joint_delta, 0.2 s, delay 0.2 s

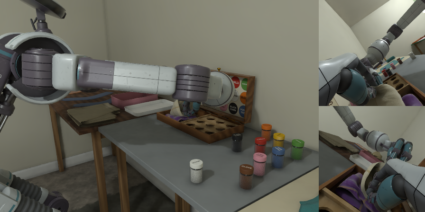R joints -67 136 81 76 155 -56 -91, 796 -120 46, -2 43 -90, -3 90 43, 0, tips 22 57 150, 31 68 153, 6 68 153. L joints 94 28 -62 73 137 -60 -78, 804 -67 130, -6 -67 -74, 8 74 -67, 0, tips 21 -54 151, 32 -69 154, 6 -67 153. Torso joints 376. Base. Camera -131 -1148 497, 56 78 -28, 81 -59 -4

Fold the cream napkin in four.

R504500499503499501505500t502518492i498485493m500493497 L500501502499503497503500t503477490i498517493m501505498 B500500500
